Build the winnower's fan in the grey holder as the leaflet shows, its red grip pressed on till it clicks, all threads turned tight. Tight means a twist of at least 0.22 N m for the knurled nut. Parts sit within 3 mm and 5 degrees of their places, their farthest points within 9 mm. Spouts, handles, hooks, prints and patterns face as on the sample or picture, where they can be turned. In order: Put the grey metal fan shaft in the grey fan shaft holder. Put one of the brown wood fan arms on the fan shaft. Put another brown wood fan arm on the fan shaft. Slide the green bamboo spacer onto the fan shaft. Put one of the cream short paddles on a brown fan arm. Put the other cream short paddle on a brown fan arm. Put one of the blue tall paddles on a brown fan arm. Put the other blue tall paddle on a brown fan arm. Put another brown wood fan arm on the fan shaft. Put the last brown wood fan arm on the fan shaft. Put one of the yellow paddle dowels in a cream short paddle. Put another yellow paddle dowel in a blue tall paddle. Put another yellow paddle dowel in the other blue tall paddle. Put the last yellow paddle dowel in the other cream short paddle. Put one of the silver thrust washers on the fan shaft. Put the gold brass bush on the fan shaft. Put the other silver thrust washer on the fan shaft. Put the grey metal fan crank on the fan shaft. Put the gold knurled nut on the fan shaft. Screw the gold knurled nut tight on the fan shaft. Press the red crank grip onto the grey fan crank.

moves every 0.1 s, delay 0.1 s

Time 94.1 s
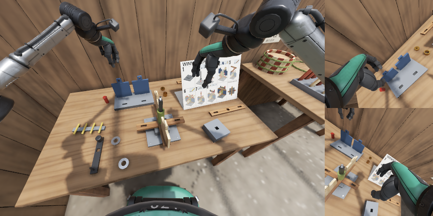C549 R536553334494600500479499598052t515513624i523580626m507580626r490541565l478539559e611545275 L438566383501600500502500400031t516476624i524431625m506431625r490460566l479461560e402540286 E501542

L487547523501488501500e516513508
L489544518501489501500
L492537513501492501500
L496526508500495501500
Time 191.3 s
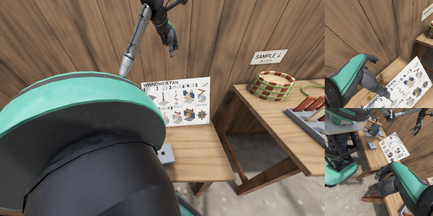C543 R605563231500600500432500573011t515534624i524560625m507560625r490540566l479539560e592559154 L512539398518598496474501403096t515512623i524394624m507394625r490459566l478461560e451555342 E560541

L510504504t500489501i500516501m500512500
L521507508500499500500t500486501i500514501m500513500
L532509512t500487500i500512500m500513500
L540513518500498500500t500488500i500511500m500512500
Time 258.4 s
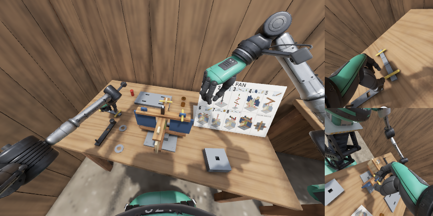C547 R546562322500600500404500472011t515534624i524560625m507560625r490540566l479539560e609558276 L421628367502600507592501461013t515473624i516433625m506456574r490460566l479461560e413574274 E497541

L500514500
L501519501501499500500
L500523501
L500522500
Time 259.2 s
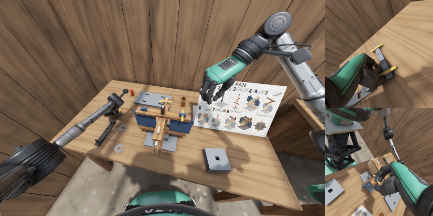C547 R546562322500600500404500472011t515534624i524560625m507560625r490540566l479539560e609558276 L420641367502600508592501462013t515473624i516433625m506456574r490460566l479461560e417577274 E497541

hold
hold
Lt500495500i500504500
hold
Lt500495500i500504500
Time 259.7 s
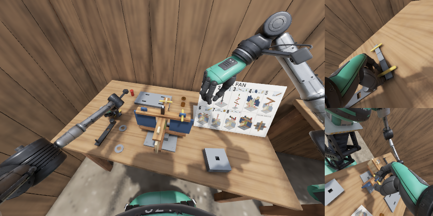C547 R546562322500600500404500472011t515534624i524560625m507560625r490540566l479539560e609558276 L420641367502600508592501462010t515470624i516435625m506456574r490460566l479461560e417577274 E497541

Lt500495500i500505500
Lt500496500i500505500
Lt500496500i500505500
Lt499495500i500505500
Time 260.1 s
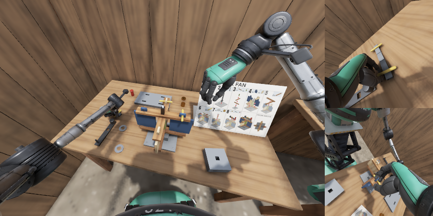C547 R546562322500600500404500472011t515534624i524560625m507560625r490540566l479539560e609558276 L420641367502600508592501462002t515465625i516441626m506456574r490460566l479461560e417577274 E497541

Lt500499500i500501500
Lt501495498i501505498m500500499r500500499l500499499
Lt501491496i501509496m501500497r500500497l501500497
Ll501500497
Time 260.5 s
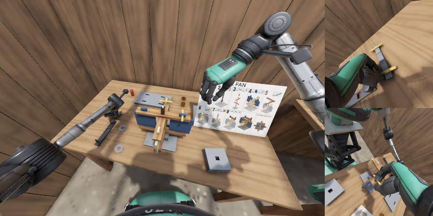C547 R546562322500600500404500472011t515534624i524560625m507560625r490540566l479539560e609558276 L420641367502600508592501462000t515464624i516442625m506456574r490460565l479461559e417577274 E497541

Lm500500497r500500497l501500497
Li501508498m500500497r500500497l501500497
Lm500500497
Lm500500497r500500497l500500498
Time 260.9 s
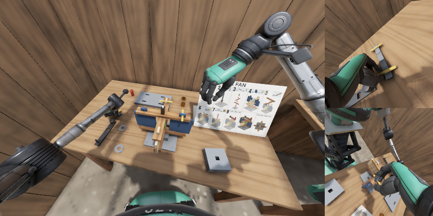C547 R546562322500600500404500472011t515534624i524560625m507560625r490540566l479539560e609558276 L420641367502600508592501462000t515463624i516443625m506456570r491460561l480461555e417577274 E497541

L500497500
L500492500t501492498m500500497r499499497l500500498e495496501
L501487500500502500500
L501485499499505500500
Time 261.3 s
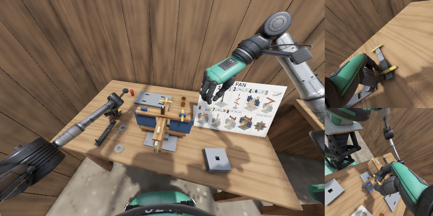C547 R546562322500600500404500472011t515534624i524560625m507560625r490540566l479539560e609558276 L420639367502600508592501462000t515463624i516443626m506456566r490460558l479461553e416577274 E497541

L504484499499509500500m500500497r500499499l500499499
L507482499499513501500
L511481500499517501500
L513481500499519501500m500499499r500499499l500499499
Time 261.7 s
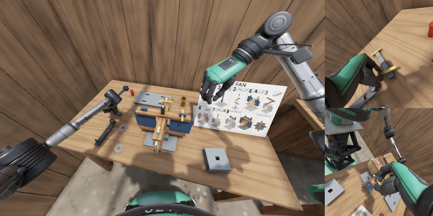C547 R546562322500600500404500472011t515534624i524560625m507560625r490540566l479539560e609558276 L423632367502600506586501449000t515463624i516443626m507455564r490459557l479460552e412575272 E497541

L515482501499520501500
L516484502499520501500
L516486503499520501500
L517487503499520501500e493492501
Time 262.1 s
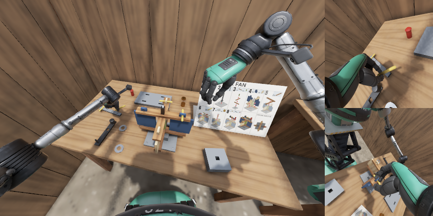C547 R546562322500600500404500472011t515534624i524560625m507560625r490540566l479539560e609558276 L429625367502600504568502427000t515463624i516443626m507455563r490458556l478459551e407573271 E497541

L517488503499519501500
L516488504499519501500
L517490504499520501500
L516490504499520501500
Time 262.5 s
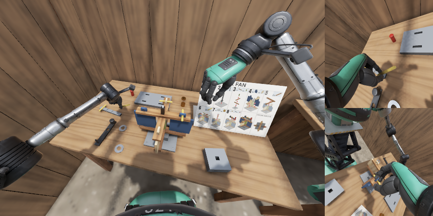C547 R546562322500600500404500472011t515534624i524560625m507560625r490540566l479539560e609558276 L436621368500600502545501411000t515463624i516443626m507455563r490458556l478459551e405570271 E497541

L516491504500520501500
L516492504500520501500
L516492505500520501500
L516491505500519501500
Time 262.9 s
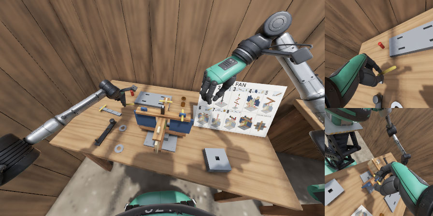C547 R546562322500600500404500472011t515534624i524560625m507560625r490540566l479539560e609558276 L443617370499600501518501402000t515463624i516443626m507455563r490458556l478459551e404568272 E497541

L516491504500519501500
L516492503500520501500
L516492503500520501500e500492506
L516492502500520501500
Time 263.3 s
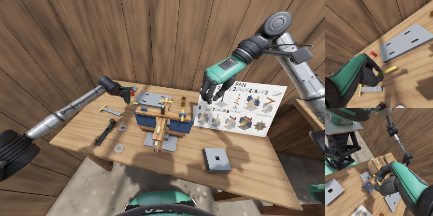C547 R546562322500600500404500472011t515534624i524560625m507560625r490540566l479539560e609558276 L449614372497600501490501400000t515463624i516443626m507455563r490458556l478459551e405566274 E497541

L515491501501520501500
L516491501501520501500
L516491500501519501500
L516491499501519501500
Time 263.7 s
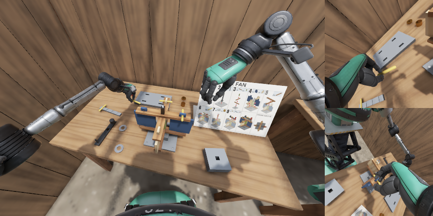C547 R546562322500600500404500472011t515534624i524560625m507560625r490540566l479539560e609558276 L455610373496600503463501407000t515463624i516443626m507455563r490458556l478459551e405564276 E497541

L515491498500520501500
L515489498501520501500
L514489497501520501500
L514490496501520501500
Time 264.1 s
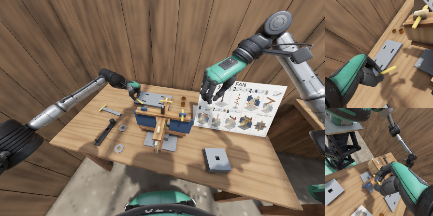C547 R546562322500600500404500472011t515534624i524560625m507560625r490540566l479539560e609558276 L462607372495600506439501421000t515463624i516443626m507455563r490458556l478459551e407562279 E497541

L514489495501520501500
L514488494501520501500
L514488493501520501500
L514488493501520501500
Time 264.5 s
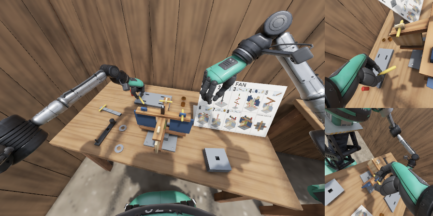C547 R546562322500600500404500472011t515534624i524560625m507560625r490540566l479539560e609558276 L467602370495600508419501441000t515463624i516443626m507455563r490458556l478459551e410560281 E497541

L513488493501519501500
L514488492501519500500
L513488490501520500500
L513487490502520500500e506493506
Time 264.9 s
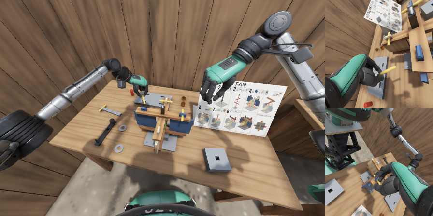C547 R546562322500600500404500472011t515534624i524560625m507560625r490540566l479539560e609558276 L473598367497599511406501466000t515463624i516443626m507455563r490458556l478459551e413559284 E497541

L513486489502520500500e506492507
L513486488501520500500
L513487487501519500500
L513487486501519500500
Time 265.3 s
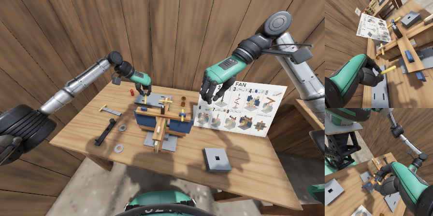C547 R546562322500600500404500472011t515534624i524560625m507560625r490540566l479539560e609558276 L479592363500599514400501494000t515463624i516443626m507455563r490458556l478459551e415556286 E497541

L511489485501517500500
L508491486501514500500
L504496487500509500500
L500500489500504500500
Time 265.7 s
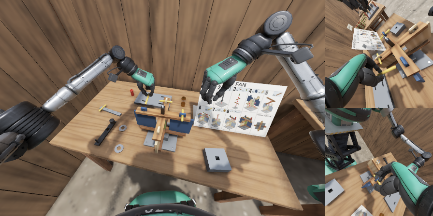C547 R546562322500600500404500472011t515534624i524560625m507560625r490540566l479539560e609558276 L483588358503599516401501516000t515463624i516443626m507455563r490458556l478459551e417555288 E497541

L498502492
L499501496500500500500
hold
hold
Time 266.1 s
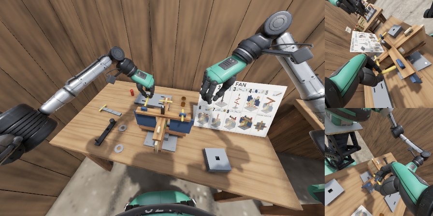C547 R546562322500600500404500472011t515534624i524560625m507560625r490540566l479539560e609558276 L483588355504599515402501518000t515463624i516443626m507455563r490458556l478459551e416556286 E497541

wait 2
L498501498
L497502497
L497504497
L499504497
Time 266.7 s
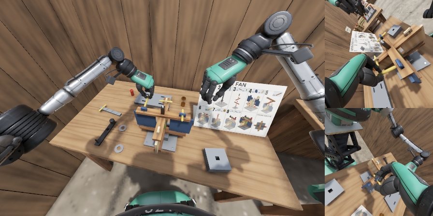C547 R546562322500600500404500472011t515534624i524560625m507560625r490540566l479539560e609558276 L482589354503599515402501518000t515463624i516443626m507455563r490458556l478459551e415557286 E497541

L500504498
L500503499
L500503500
L500501500500499500500i502509497r499499499l500499500
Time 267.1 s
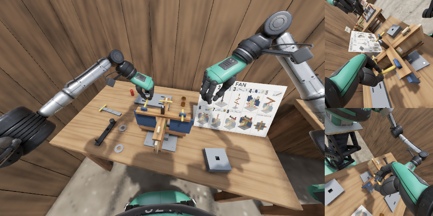C547 R546562322500600500404500472011t515534624i524560625m507560625r490540566l479539560e609558276 L482591353504599515402501518000t515463624i516443626m507455563r490458556l478459551e414558285 E497541

L500500500
hold
hold
L500500499500499500500
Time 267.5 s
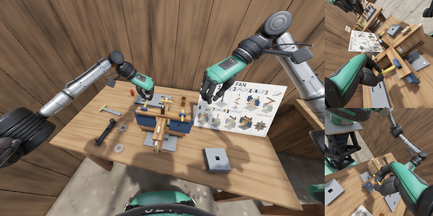C547 R546562322500600500404500472011t515534624i524560625m507560625r490540566l479539560e609558276 L482591353503599515401501517000t516463624i517443626m507455563r489457556l478458551e414558285 E497541

L500501499500497500500
L500501497
L499501495500498500500
L499502493
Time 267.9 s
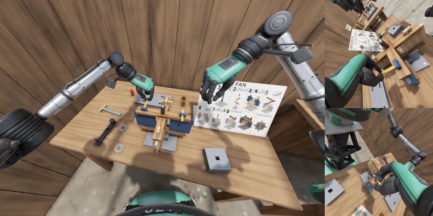C547 R546562322500600500404500472011t515534624i524560625m507560625r490540566l479539560e609558276 L482591353503599515401501514000t516463624i517443626m507455563r489457556l478458551e414558284 E497541

L499502493
L499502494
L499501496
L499501498
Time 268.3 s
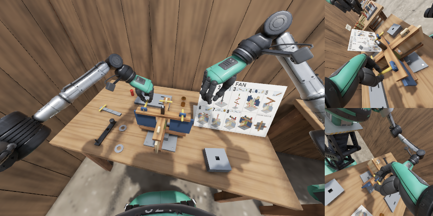C547 R546562322500600500404500472011t515534624i524560625m507560625r490540566l479539560e609558276 L481592350503599515401501513000t516463624i517443626m507455563r489457556l478458551e411559283 E497541

hold
L500500499
hold
hold
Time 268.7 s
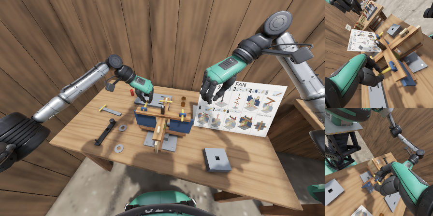C547 R546562322500600500404500472011t515534624i524560625m507560625r490540566l479539560e609558276 L481593350503599515401501513000t516463624i517443626m507455563r489457556l478458551e411559282 E497541

L500500500
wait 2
L499500497500499500500
L498501494500497500500
L497501489
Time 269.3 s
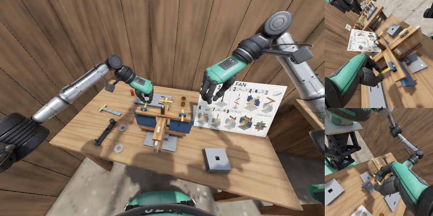C547 R546562322500600500404500472011t515534624i524560625m507560625r490540566l479539560e609558276 L481593349503599515401501513000t516463624i517443626m507455563r489457556l478458551e411560282 E497541

L497500487
L498500487e489499493
L498500490
L499500494
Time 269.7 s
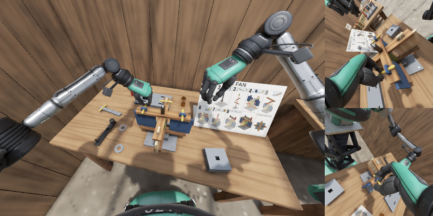C547 R546562322500600500404500472011t515534624i524560625m507560625r490540566l479539560e609558276 L480593344502599516401501511000t516463624i517443626m507455563r489457556l478458551e407560279 E497541

L499500497
hold
L500500499t502492498
hold
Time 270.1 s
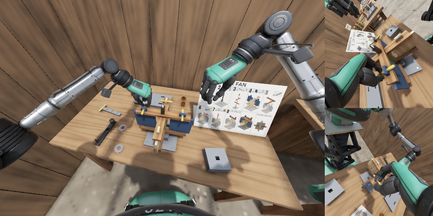C547 R546562322500600500404500472011t515534624i524560625m507560625r490540566l479539560e609558276 L480593343502599515401501511000t516463624i517443626m507455563r489457556l478458551e405560278 E497541

hold
hold
Lt501496499i500504499
L500501500t499500500i500501500
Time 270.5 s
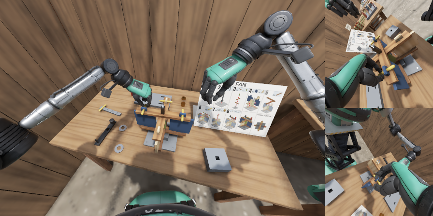C547 R546562322500600500404500472011t515534624i524560625m507560625r490540566l479539560e609558276 L480593343502599515401501511000t516463624i517443625m507455563r489457556l478458551e405560278 E497541

Lt500501500i500499500
L500499500t500502500i500499500
L500494501t500502500i500498500
L500489502500499500500t501503500i500497500
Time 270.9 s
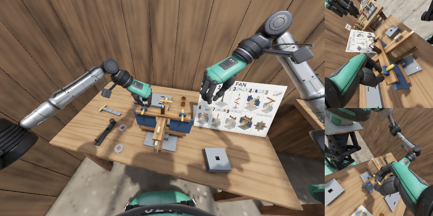C547 R546562322500600500404500472011t515534624i524560625m507560625r490540566l479539560e609558276 L480593343502599515401501511003t516466625i516441626m507455563r489457556l478458551e405560278 E497541

L501483504500498500500t500507500i499493500m500502503r500501504l501502502
L500480506499496500500m500501504l500501503
L496477509498491500500m500501507r500502507l501502505
L491477511497486500500l500500504
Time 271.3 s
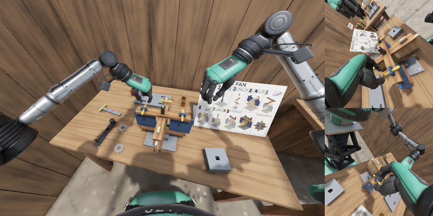C547 R546562322500600500404500472011t515534624i524560625m507560625r490540566l479539560e609558276 L480586345502599514400501507012t516472625i516435626m507456566r490458559l478460554e406558280 E497541

L485478513497483500500m500500502r500500503l501500502
L479482515496482500500m500500502r500500502l500500502
L476487516496481499500r500500502
L475492515496481499500m500500502l500500502
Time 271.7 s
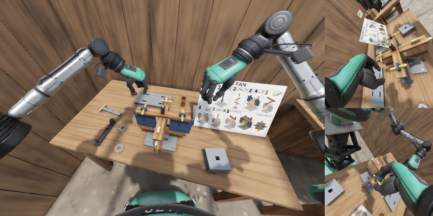C547 R546562322500600500404500472011t515534624i524560625m507560625r490540566l479539560e609558276 L473578350499600509402501483013t515473625i516434626m507456571r490459564l478460557e404554280 E497541

L474498514497481499500m499500502r500500502l501500501
L474501513497481499500m499500502
L475505511496481499500m500500502l501501501
L476506510496481498500
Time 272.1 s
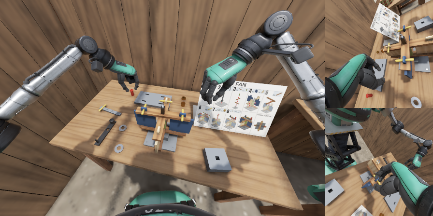C547 R546562322500600500404500472011t515534624i524560625m507560625r490540566l479539560e609558276 L462577356499600504410501457013t515473625i516434626m506457573r490459566l479460559e401552278 E497541

L476508510497481498500m500500501
L476509509497481498500e489498490
L477510508497481498500
L478510507497481497500
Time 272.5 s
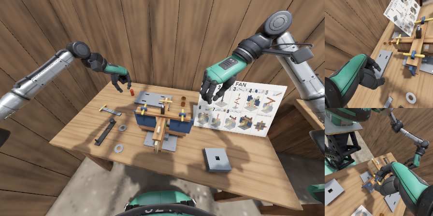C547 R546562322500600500404500472011t515534624i524560625m507560625r490540566l479539560e609558276 L453581359502600499425501434013t515473625i516434626m506457574r490459566l479461560e397553274 E497541

L479511507498481497500
L479512507498481497500
L480513507498481497500
L480514506498481497500
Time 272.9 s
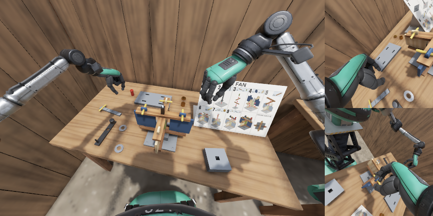C547 R546562322500600500404500472011t515534624i524560625m507560625r490540566l479539560e609558276 L444585362507600497445501416013t515473625i516434626m506457574r490459566l479461560e394553270 E497541

L480513505498481497500
L480513505498481497500
L480514505499480497500
L481515505499480496500
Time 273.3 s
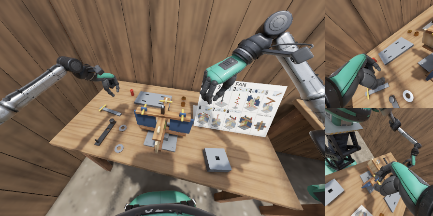C547 R546562322500600500404500472011t515534624i524560625m507560625r490540566l479539560e609558276 L436591365513599497470501405013t515473625i516434626m506457574r490459566l479461560e391555267 E497541

L482515504500481496500
L481515504500481496500
L481515504500481496500
L481516504500481496500
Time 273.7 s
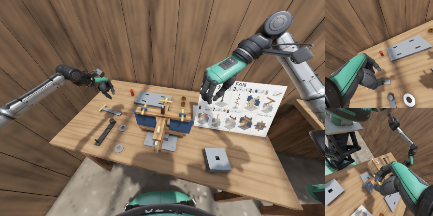C547 R546562322500600500404500472011t515534624i524560625m507560625r490540566l479539560e609558276 L429597366519598501497501400013t515473625i516434626m506457574r490459566l479461560e390557263 E497541

L481516504500481496500
L481517504500481497500
L482516504501481497500e499503496
L482516504502481496500e499503496
